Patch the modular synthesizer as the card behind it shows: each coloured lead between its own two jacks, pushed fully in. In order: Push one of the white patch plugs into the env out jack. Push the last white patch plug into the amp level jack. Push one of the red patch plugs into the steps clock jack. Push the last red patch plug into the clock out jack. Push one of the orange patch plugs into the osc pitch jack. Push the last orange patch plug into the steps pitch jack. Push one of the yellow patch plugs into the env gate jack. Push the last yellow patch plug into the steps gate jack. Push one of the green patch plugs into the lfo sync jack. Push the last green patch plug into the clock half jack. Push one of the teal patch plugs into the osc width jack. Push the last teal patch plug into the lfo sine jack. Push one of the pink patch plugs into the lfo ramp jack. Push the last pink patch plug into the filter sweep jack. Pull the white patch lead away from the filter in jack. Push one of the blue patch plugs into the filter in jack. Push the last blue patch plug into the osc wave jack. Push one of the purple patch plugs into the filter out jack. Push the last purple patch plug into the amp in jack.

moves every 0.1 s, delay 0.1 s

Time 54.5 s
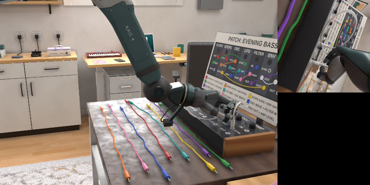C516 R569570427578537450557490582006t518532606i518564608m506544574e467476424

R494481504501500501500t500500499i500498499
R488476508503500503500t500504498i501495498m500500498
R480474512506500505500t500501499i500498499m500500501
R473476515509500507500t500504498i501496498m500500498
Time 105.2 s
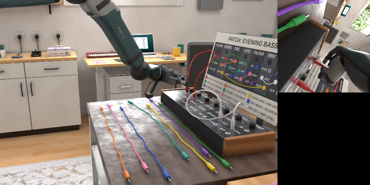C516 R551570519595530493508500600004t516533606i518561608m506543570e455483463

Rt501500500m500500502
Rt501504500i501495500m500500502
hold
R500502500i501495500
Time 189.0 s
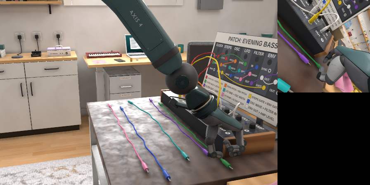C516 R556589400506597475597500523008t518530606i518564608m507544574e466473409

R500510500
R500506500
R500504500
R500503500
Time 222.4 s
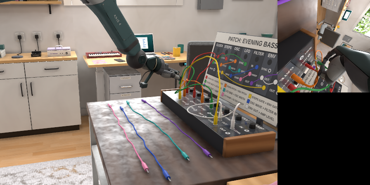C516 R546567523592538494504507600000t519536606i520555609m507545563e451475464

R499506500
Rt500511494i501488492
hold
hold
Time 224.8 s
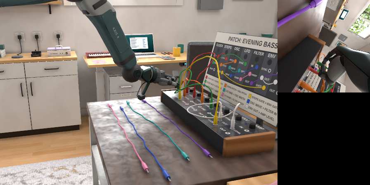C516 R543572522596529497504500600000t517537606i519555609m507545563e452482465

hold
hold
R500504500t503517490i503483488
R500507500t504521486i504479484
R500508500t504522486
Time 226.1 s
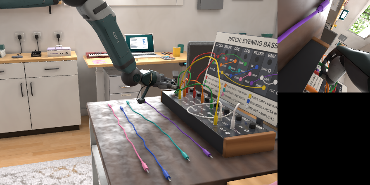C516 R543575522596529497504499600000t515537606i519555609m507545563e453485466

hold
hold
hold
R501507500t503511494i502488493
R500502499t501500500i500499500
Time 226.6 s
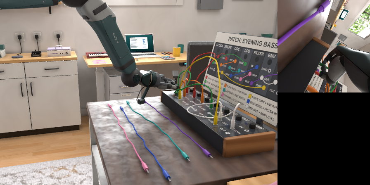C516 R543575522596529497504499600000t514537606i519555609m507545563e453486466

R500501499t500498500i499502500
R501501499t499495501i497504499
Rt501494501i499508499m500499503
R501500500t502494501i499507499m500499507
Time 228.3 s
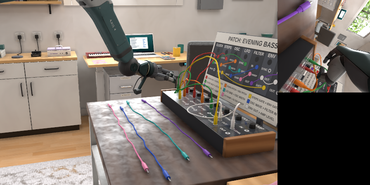C516 R538565522594534498504497600008t518530607i518563608m507544574e450473465

R474486500510504516500
R478492499510505516500
R482497499510505516500
R484499499509506516500
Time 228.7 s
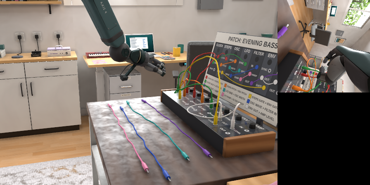C516 R527559522585553499510485598008t518530607i518563608m507544574e444460463

R486502498509507516500
R488502498509507516500
R489504497509508515500
R490504498509508515500
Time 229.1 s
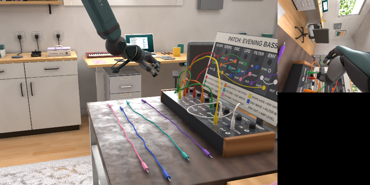C516 R521559521572569500522477595008t518530607i518563608m507544574e441455462

R490505497508509515500
R491505497508509515500
R491506497508509515500
R492507497508510515500
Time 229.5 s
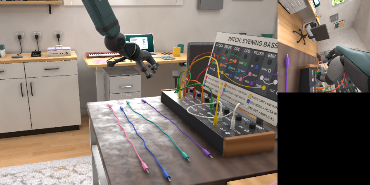C516 R516561520553585502541472587008t518530607i518563608m507544574e440452461

R492508497508510514500
R493508496507511514500
R493508496507511514500
R492507496507511514500
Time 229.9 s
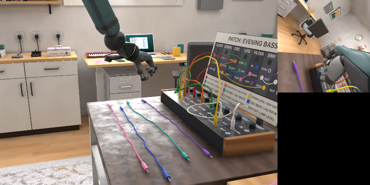C516 R512565519535594506559473576008t518530607i518563608m507544574e440452460

R491508496507511513500
R491509496507512513500
R491510496507512514500
R491510496506513514500
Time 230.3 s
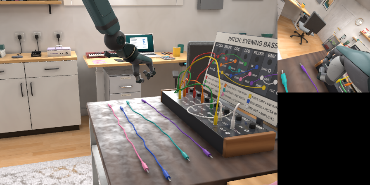C516 R507568518517598511575480563008t518530607i518563608m507544574e440451460

R490511495506513513500
R488513494506513512500
R485516493506513512500
R482519493505512512500
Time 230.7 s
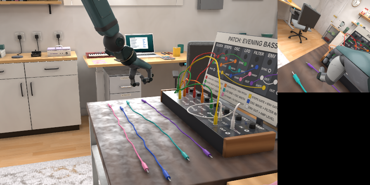C516 R502572516501598519588491546008t518530607i518563608m507544574e440452460

R480522493503508508500
R481521494501503504500
R485516496
R490511498
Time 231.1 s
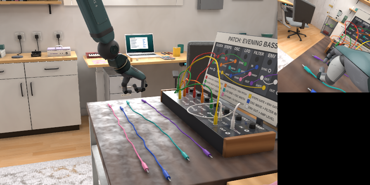C516 R494580513491597524594500535008t518530607i518563608m507544574e441454461

R494507498500500500500
R497504499
hold
hold
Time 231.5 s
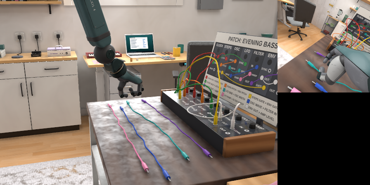C516 R491583512491597524594500535008t518530607i518563608m507544574e441455462

hold
R499505505500499500500
R497510510500498500500
R495515515500497500500
R495518517500497500500
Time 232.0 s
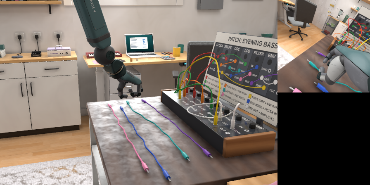C516 R491584514491597524593500536008t518530607i518563608m507544574e441457464

R496519513500497500500
R498517508
R499512503
R500507501
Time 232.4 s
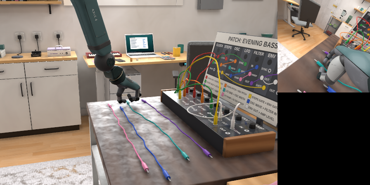C516 R489592519490597523592500540008t518530607i518563608m507544574e442463468

R500504499
R500503499
Rt500505500i500495500
R500502500
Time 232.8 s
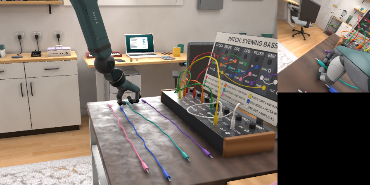C516 R489593520490597524592500540008t518530607i518563608m507544574e443465468

Ri501495500
Ri501495500
Rt500502500i501495500
Rt500500499i500498499
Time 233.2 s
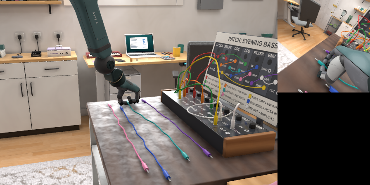C516 R489593519490597524592500540001t518535607i519558608m507544574e443465468

Rt500507496i501493495m500500497
Rt501513492i502487491
Rt502515491i503486491m500500497
Rt502511494i502488494m500500497
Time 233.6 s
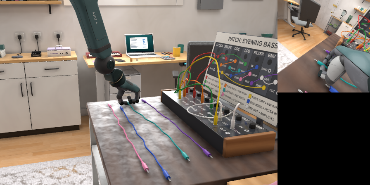C516 R489593519490597523592500540000t517536605i519555607m507544572e443465468

Rt501508497i500492496m500500497
Rt501506498i501493497m500500497
Rm500500497
R500500500m500500497
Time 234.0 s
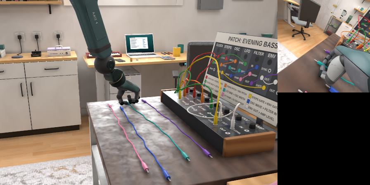C516 R489593520490597524592500540000t518536606i519555607m507544569e443465468

R500494500500499499500t501505498i501494497m500500497
R501486500499497497500i501495497m500500497
R503477499498495495500t501504498m500500497
R506471498497493493500i500495497m500501498
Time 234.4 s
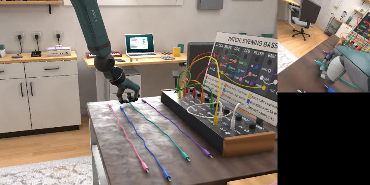C516 R489590519491597523591499541000t518536606i519555608m507544565e442462468

R510469495496491490500
R513469494495489488500i500496498m500501499
R515471493494488487500
R516473493493489487500
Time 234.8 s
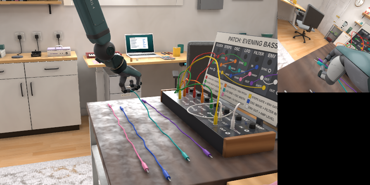C516 R493578517502598517584489553000t518535606i519555608m507545563e439453463

R516474492493489487500t501504498
R517475492493490486500
R519477491493490486500
R521480491492491486500
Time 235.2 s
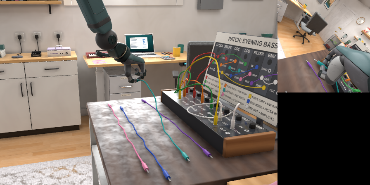C516 R501566514519598509572480567000t518535606i519555608m507545563e437447458

R522482489491491486500
R524484489491492485500
R526486488491493485500
R527488487491493486500
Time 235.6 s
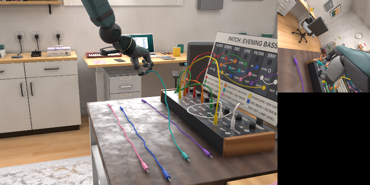C516 R510557510538592502557475578000t518535606i519555608m507545563e437444454

R528490486490494486500
R529492485490494485500
R531494485489495485500
R532496485489495486500
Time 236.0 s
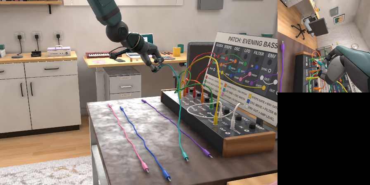C516 R523552504557582494544475586000t518535606i519555608m507545563e439445452

R533497485489496486500
R532498484488496486500
R532500484488496486500
R531503485488496486500
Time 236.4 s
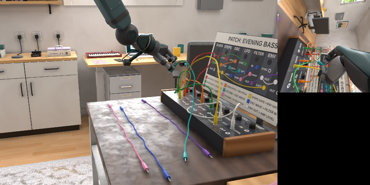C516 R537550498573567487534482592000t518535606i519555608m507545563e444449450

R530507486488497486500
R528512487487497487500
R522526489488497488500t500505498i501494497
R514538493491497490500
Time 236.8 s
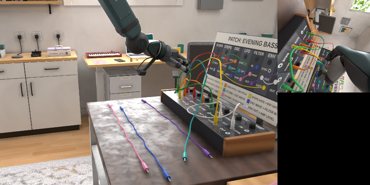C516 R550551492585549480526493596000t518535606i519555608m507545563e451457449

R507540497494498494500
R503532499497499497500t500507497i501493497
R500522499t500506498i501494497
R499515499t501505498i501495497
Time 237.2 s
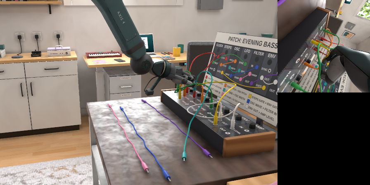C516 R554565490590538479523500597000t517535606i519555608m507545563e457470451

R500508500
hold
hold
hold
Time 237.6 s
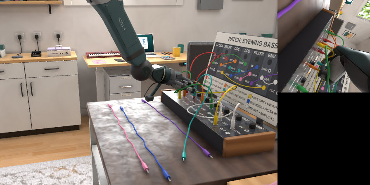C516 R554569490590538479523500597000t518535606i519554608m507545563e458473452

Rt501506497i501494497
R500502500t501509496i502491495m500500501
hold
Rt501510495
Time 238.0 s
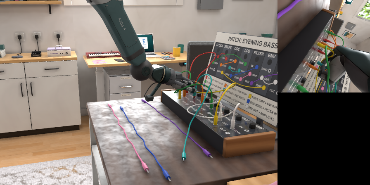C516 R554569490590538479523500597000t518535606i519554608m507545563e458473452

hold
hold
hold
hold
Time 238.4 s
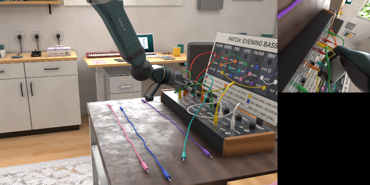C516 R554569490590538479523500597000t517536606i520554608m507545563e458473452

R498502502499498495500
R496503504498497491500
R497505504498498493500t502511495i501490494m500500499
R499505502t501510495i500491494
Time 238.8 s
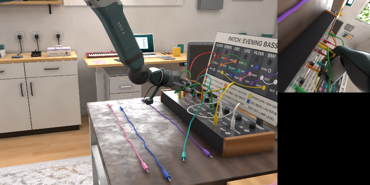C516 R553569491593531480521500598000t517536606i520554608m507545563e458475452

R500505500
R499505500
R499504500
R497503499
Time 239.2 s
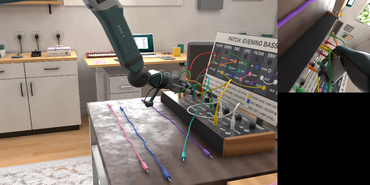C516 R553571491594530480520500598000t517536606i519554608m507545563e459477453

R496504499
R496504499t502512494i503489493
Rt502514493i503487492
R499503500t502516491i503485490
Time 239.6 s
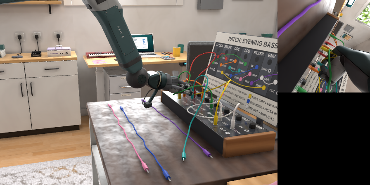C516 R552571491593530480520500598000t517536606i519554608m507545563e459477453

Rt503518490i504483489
Rt503519488i504482487
Rt503520487i504481486
hold
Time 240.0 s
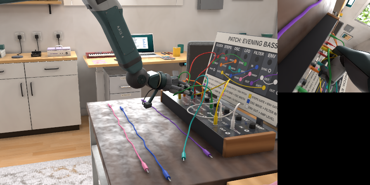C516 R552572491593530480521500598000t517536606i519554609m507545563e459477453

Rt504521486i505480485
R499504501t504522486
R499507501i505479484
R499509501
R499510500
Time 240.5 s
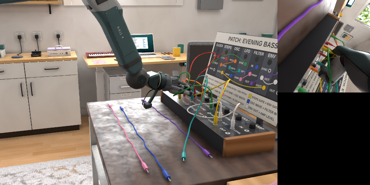C516 R552572491593530480521500598000t517536606i519554609m507545563e459478453

R498511500
R498513500
R499515501
R499515500
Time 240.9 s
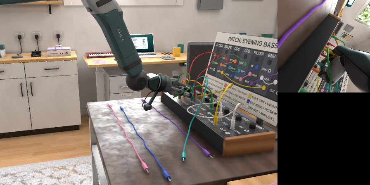C516 R552574491593530480521499598000t516536606i519554609m507545563e459479453

R499512500
hold
hold
R500506500
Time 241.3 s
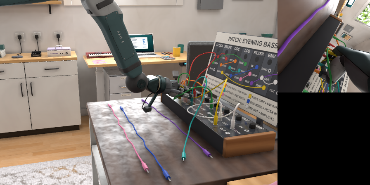C516 R552575491594529481521499598000t515536606i519554609m507545563e460481453

R500502499t505517489i504484488m500499502
R500500498501501501500t503506496i501496495m500498507
R500500499503501501500t502497501i499506499m499500508
R500500499504501502500t501495501i499508499m499500508
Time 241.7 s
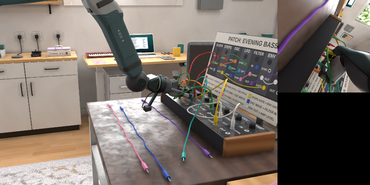C516 R552574491593530480521500598000t516536606i519554609m507544564e459480453

R500500500505501502500i499508500m500500506
R501498500504501502500t500496500m500500506
R501497500504501502500t500499499i499504500
R501497500
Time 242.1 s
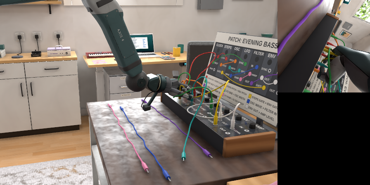C516 R552574490592534481523494597006t517532607i518562607m506543574e459479453

Ri500501500m500500499
Rt501504499i501495499m500500497
Rt501509496i502491496
R500499500t501512494i502488494m500500497
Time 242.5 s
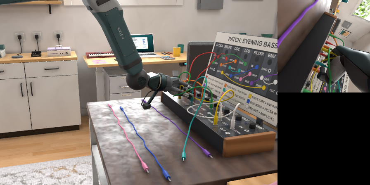C516 R552573490592535481523492597006t518532606i518563607m506544575e459478453

R498494500t501508497i501493497m500500497
R496486501
R490477502502500502500t500503499i500498500m500500499
R482473503504500506500t499495501i499505502m500500502
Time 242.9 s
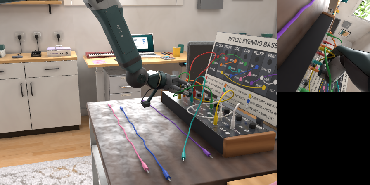C516 R551570491592535481523492597000t519539604i519555604m506544571e458475452

R475475504507501510500t499490503i498509503
R471479503509502512500m500500502
R474484495510504514500i499505502m500500502
R480489486510507515500
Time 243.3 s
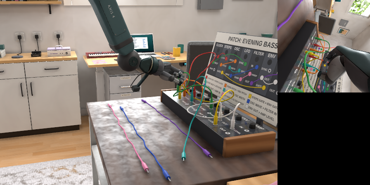C516 R541560492586548484525487596005t518533606i518562607m506544573e452460452

R487494478510509514500
R491497474509510513500
R494498471509511513500
R496498469509512513500
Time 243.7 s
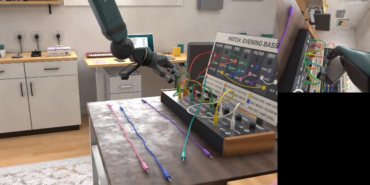C516 R534557484573566483539480590008t518531606i518564608m506544574e447450447

R497499468509513512500
R498500467509513512500
R499500467508513511500
R500501466508514510500
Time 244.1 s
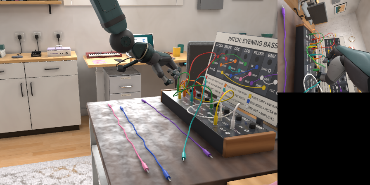C516 R532557472556580481558478578008t518531606i518564608m506544574e446445440

R500502466508514510500
R500502466508514510500
R500501466508515509500
R501502465508515509500
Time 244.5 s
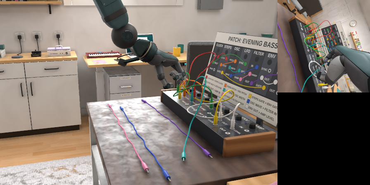C516 R531557458540590481576479562008t518531606i518564608m506544574e445442434

R501503465508515509500
R501503466508515508500
R500504465508516508500
R500505465508516508500
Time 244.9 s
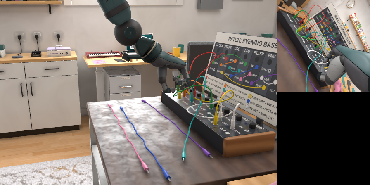C516 R531558444524596486589483542008t518531606i518564608m506544574e445440427

R501506465508516507500
R500508464508516507500
R499510463507516507500
R500512463507516506500
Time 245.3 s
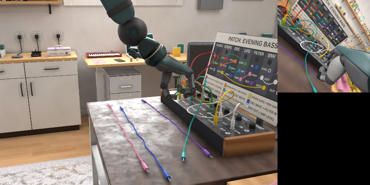C516 R530560431511599493598490518008t518531606i518564608m506544574e446441421

R500517462507516505500
R499523461506516505500
R499530465504513504500
R499534470502509502500
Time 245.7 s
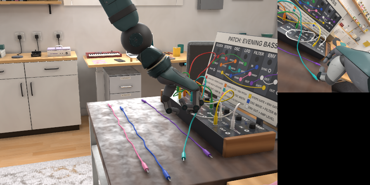C516 R530567416502600502600498494008t518531606i518564608m506544574e450444414

R499532477501506500500
R499526484500503500500
R499519489500502500500
R500512493
